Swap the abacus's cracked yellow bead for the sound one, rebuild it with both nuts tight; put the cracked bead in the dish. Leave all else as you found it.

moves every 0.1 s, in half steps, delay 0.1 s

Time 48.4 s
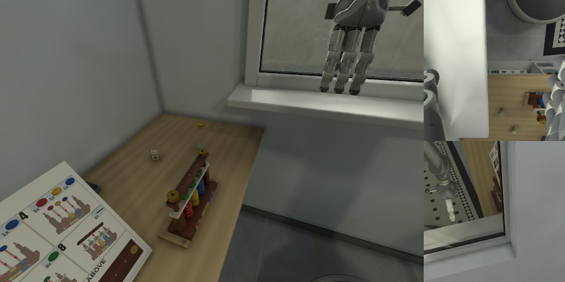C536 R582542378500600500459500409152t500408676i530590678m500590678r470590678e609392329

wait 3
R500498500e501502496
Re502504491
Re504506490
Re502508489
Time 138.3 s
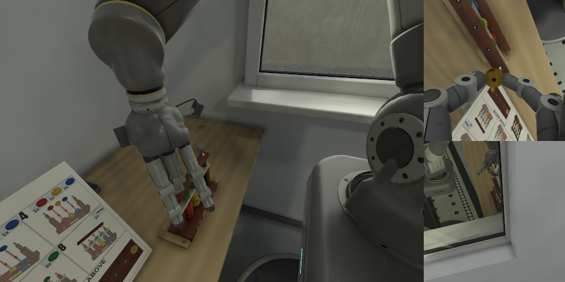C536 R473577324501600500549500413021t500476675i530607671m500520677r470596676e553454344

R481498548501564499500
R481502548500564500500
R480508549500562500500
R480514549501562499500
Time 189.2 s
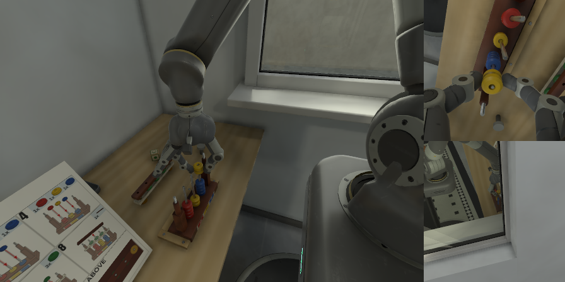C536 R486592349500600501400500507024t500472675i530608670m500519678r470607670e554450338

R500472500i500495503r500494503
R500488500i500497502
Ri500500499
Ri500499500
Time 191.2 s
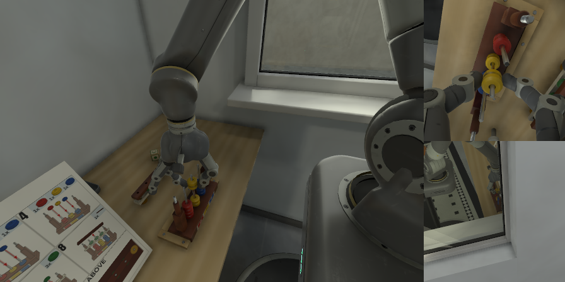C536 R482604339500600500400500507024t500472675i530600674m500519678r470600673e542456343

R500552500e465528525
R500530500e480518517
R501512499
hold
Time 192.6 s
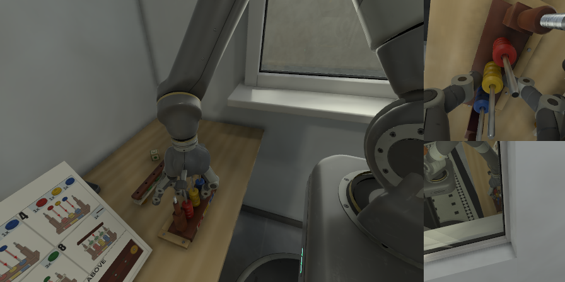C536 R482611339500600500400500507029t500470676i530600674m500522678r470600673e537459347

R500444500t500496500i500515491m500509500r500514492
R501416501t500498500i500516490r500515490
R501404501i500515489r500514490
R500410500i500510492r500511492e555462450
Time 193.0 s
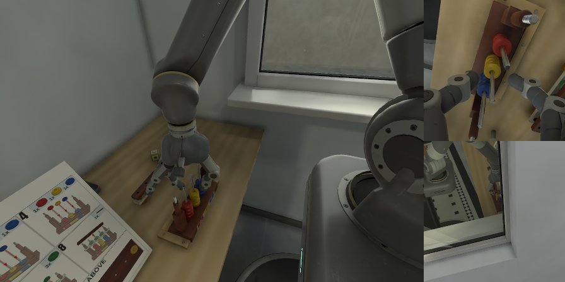C536 R482597339499600500400499507042t500466676i530615665m500531678r470614665e548450337

R499432499i500507494r500508494e539476465
R500458500e523486478
R500482500i500502498r500501499
Rr500501499
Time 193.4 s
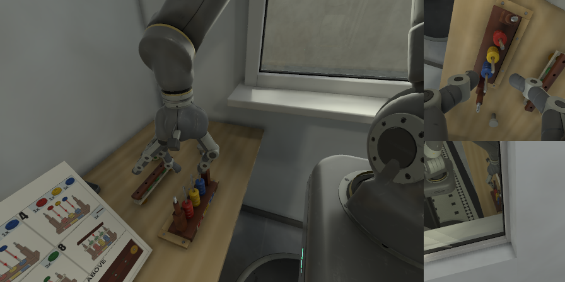C536 R482584339499600500400499507042t500466676i530623658m500532678r470624658e554446331

R500500500i500501499
hold
hold
Rt500492504i500496504m500508503r500495504
Rt500472507i500485512m500526505r500485512
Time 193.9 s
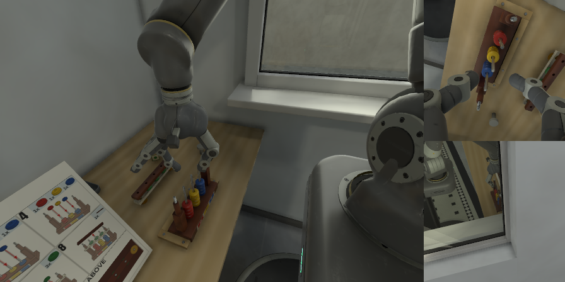C536 R482584339500600500400500507046t500464676i530624657m500533679r470623658e554446331

Rt500454504i500474518m500546503r500474517
Rt500452497i500473516m500546497r500473516
Rt500466494i500480510m500529495r500480510
Rt500481494m500516495
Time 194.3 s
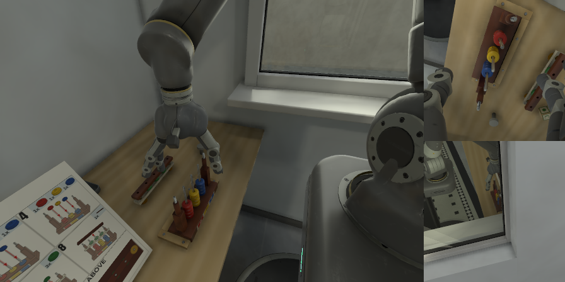C536 R482584339500600500400500507145t500415679i530595676m500583680r470595677e554446331

hold
Rm500504499
R499500501t500502499i500495500m500496500r500495500
R495500506t500511499i500488500m500488500r500488500
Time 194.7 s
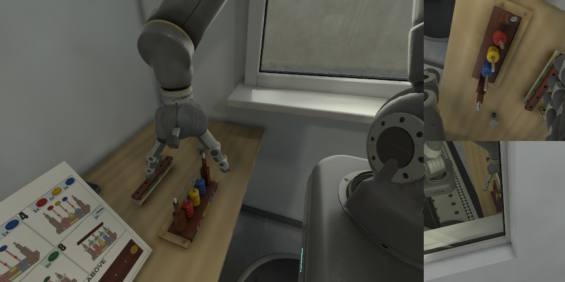C536 R482584339500600500400500507152t500409677i530589678m500589678r470589678e554446332

R488500513500504500500i500488500m500488500r500488500
R476498524501506501500t500510499i500489500m500489500r500489500
R466498534500508503500t500508500i500489500m500489500r500489500
R457500545500512503500t500507500i500489500m500489500r500489500
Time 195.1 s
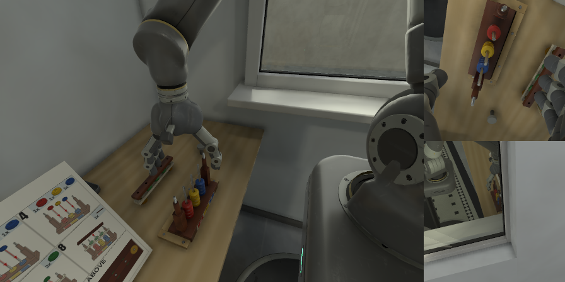C536 R477583344499600500401499511128t500422676i530573678m500573678r470573678e551449335

R451502555500514503500t500506500i500489500m500489500r500489500
R445508558502514504500t500507500i500489500m500489500r500489500
R445516558502516504500t500508500i500489500m500489500r500489500e468536544
R449530554502518504500t500509500i500489500m500489500r500489500e466540544
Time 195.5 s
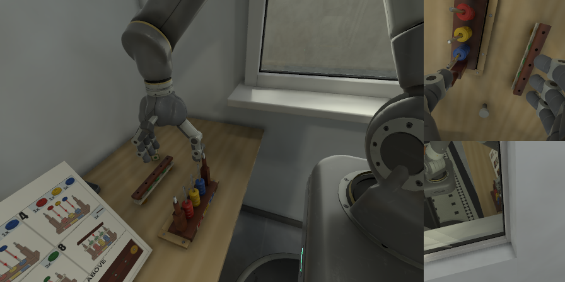C536 R465585357497600500403497523106t500430676i530559678m500559678r470559678e545455344

R456544546502518504500t500509500i500488500m500489500r500489500e462540539
R468554533502514504500t500510500i500488500m500488500r500488500e463538532
R477560522503512505500t500510500i500488500m500488500r500488500e468536527
R489558512504510504500t500511500i500488500m500488500r500488500e473530521
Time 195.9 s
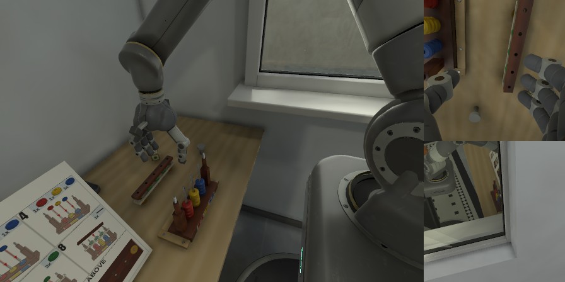C536 R457598365495600502406494535078t500442677i530543678m500543678r470543678e537465352

R496550504503506503500t500510500i500488500m500488500r500488500e478522515
R500536500501504501500t500509500i500495500m500495500r500495500
R501522499t500511500i500495500m500495500r500494500
R501512499t500512500
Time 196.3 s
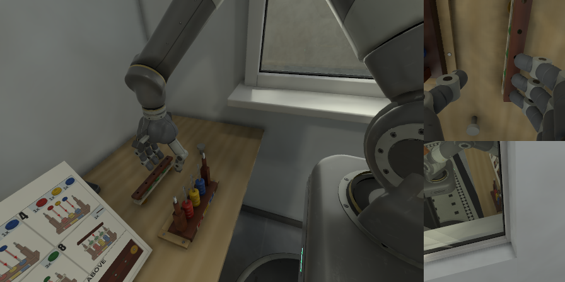C536 R457605365494600503407494537060t500452677i530535678m500535678r470535678e533468355

Rt500512500
Rt500502499i500498499m500498499
Rt500504498i500497499m500497499r500498499
R497500500t500502499i500499500m500499500r500500499
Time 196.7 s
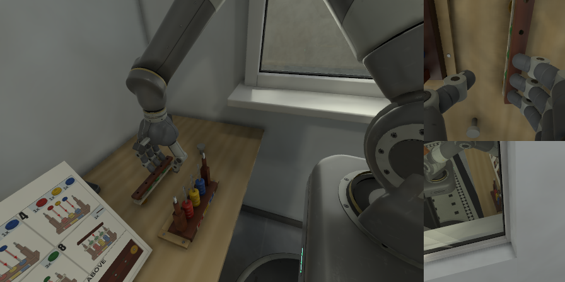C536 R457606365494600503407493537049t500460676i530532678m500532678r470532678e533469355

R488504505t500506499i500499500m500499500r500499499
R474510511t500506500i500499500m500499500r500499500
R460520518
R456532519t500501500i500501500m500501500r500501500
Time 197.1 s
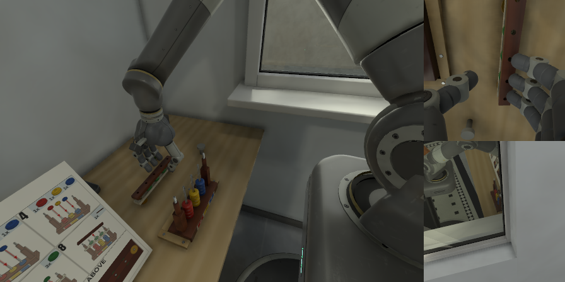C536 R452608368494600503407494537042t500466675i530531678m500531678r470531678e528473357

R470548513m500502500
R488558505r500502500
R500552500
R500538500
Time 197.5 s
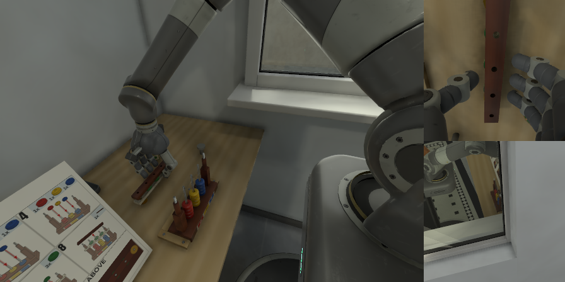C536 R448619369494600502407494537044t500466675i530532678m500533678r470532678e522481360

R500520500
R500506500
hold
hold
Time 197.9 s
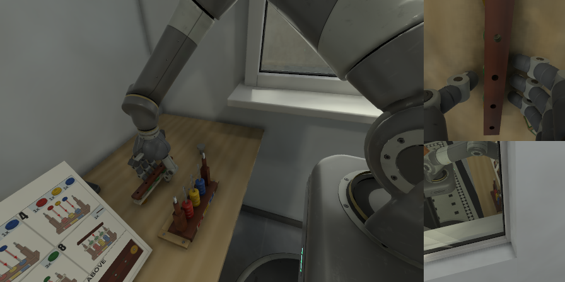C536 R448622369494600503407493537044t500466675i530532678m500533678r470533678e521482360

Rt500503500i500496500m500496500r500497500
Rt500511500i500489500m500488500r500489500
Ri500489500
Rt500511500i500488500m500488500r500489500
Rt500504500i500495500m500495500r500496500
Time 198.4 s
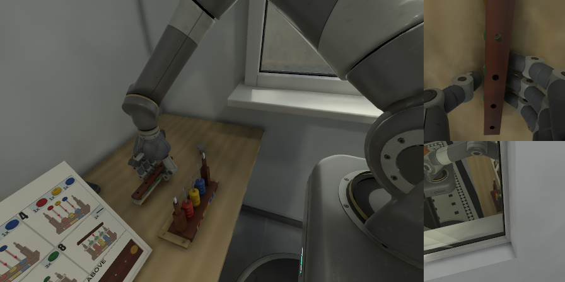C536 R448622369494600503407493537025t500474675i530522678m500522678r470523678e521482360

Rt500499500i500499500m500499500r500496500
Rt500502499i500499499m500499499r500500499
Rt500507498i500497499m500497499r500498499
Rt500511497i500495499m500495499r500497499
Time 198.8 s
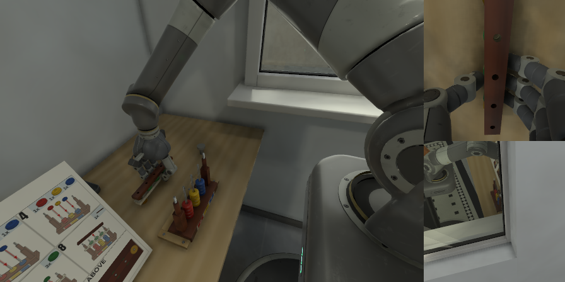C536 R448622369494600503407493537021t500476675i530520678m500520678r470520677e521482360

Rm500495498r500496499
R500498500t500510497i500495498m500494498r500495499
R500492500i500494498e510498504
R500482500
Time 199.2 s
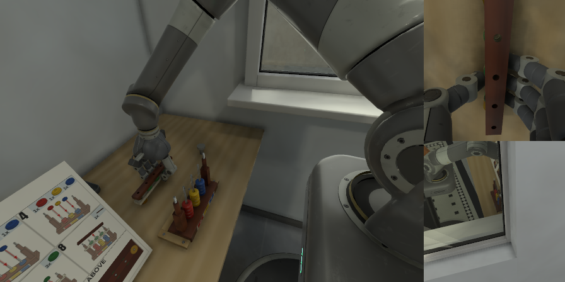C536 R448622369494600503407493537020t500477675i530519678m500520678r470520678e521482360

R500472500
R500462500
R501448499
R500434500
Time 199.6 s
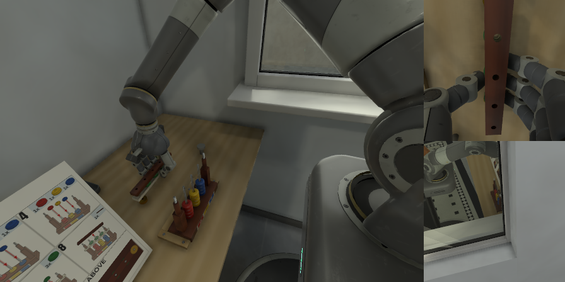C536 R448613369494600503407493537020t500477675i530519678m500520678r470520678e525477358

R500422500
R501418499
R509418492e538458478
R519420485
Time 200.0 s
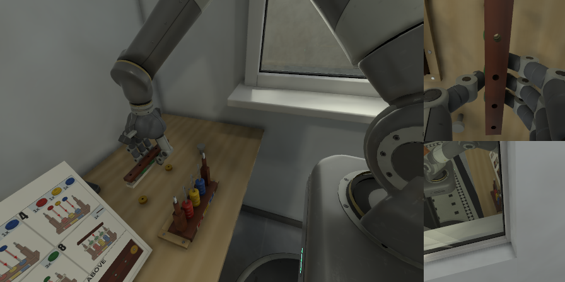C536 R448598369494600503407493537020t500477675i530519678m500520678r470520678e531468353

R535434473
R549450461
R560470454
R568484451
